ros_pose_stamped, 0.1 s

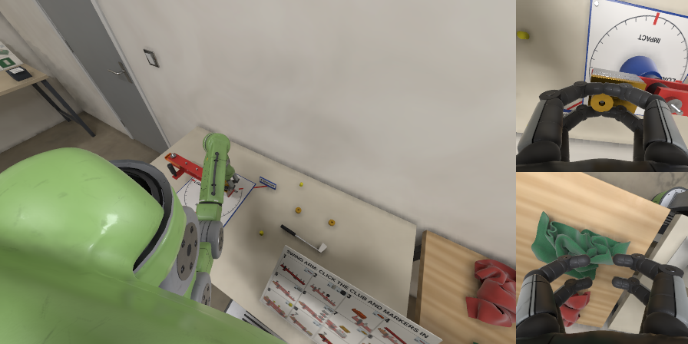R 226 -644 195, 0 0 -100, -31 95 0, 28, tips 18 -22 130, 18 22 130, -18 22 130, -18 -22 130. L 426 397 162, 0 0 -100, -12 99 0, 0, tips 18 6 129, 18 -5 129, -18 -6 129, -18 5 129. Base. Camera 96 37 869, 52 31 -79, 51 -86 0
right_pose: {position: {x: 0.2263, y: -0.6445, z: 0.1953}, orientation: {x: -0.159, y: 0.987, z: 0.001, w: 0.001}}
right_gripper: {position: 0.0282}
right_thumb: {thumb_x: 0.0184, thumb_y: -0.0223, thumb_z: 0.1303}
right_index: {index_x: 0.0184, index_y: 0.0219, index_z: 0.1304}
right_middle: {middle_x: -0.0184, middle_y: 0.0216, middle_z: 0.1303}
right_ring: {ring_x: -0.0184, ring_y: -0.0221, ring_z: 0.1304}
left_pose: {position: {x: 0.4265, y: 0.3972, z: 0.1616}, orientation: {x: -0.060, y: 0.998, z: 0.000, w: 0.002}}
left_gripper: {position: 0.0000}
left_thumb: {thumb_x: 0.0181, thumb_y: 0.0059, thumb_z: 0.1290}
left_index: {index_x: 0.0184, index_y: -0.0045, index_z: 0.1288}
left_middle: {middle_x: -0.0184, middle_y: -0.0056, middle_z: 0.1292}
left_ring: {ring_x: -0.0184, ring_y: 0.0049, ring_z: 0.1289}
base: {forward: 0.0000, left: 0.0000, turn_left: 0.000}

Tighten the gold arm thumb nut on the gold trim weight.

right_gripper: {position: 0.0284}
right_index: {index_x: 0.0184, index_y: 0.0225, index_z: 0.1305}
right_middle: {middle_x: -0.0184, middle_y: 0.0216, middle_z: 0.1308}
right_ring: {ring_x: -0.0184, ring_y: -0.0224, ring_z: 0.1308}
left_pose: {position: {x: 0.4270, y: 0.3974, z: 0.1625}, orientation: {x: 0.190, y: 0.982, z: -0.001, w: 0.001}}
left_thumb: {thumb_x: 0.0180, thumb_y: -0.0017, thumb_z: 0.1240}
left_index: {index_x: 0.0184, index_y: 0.0059, index_z: 0.1220}
left_middle: {middle_x: -0.0184, middle_y: 0.0060, middle_z: 0.1216}
left_ring: {ring_x: -0.0184, ring_y: -0.0060, ring_z: 0.1220}
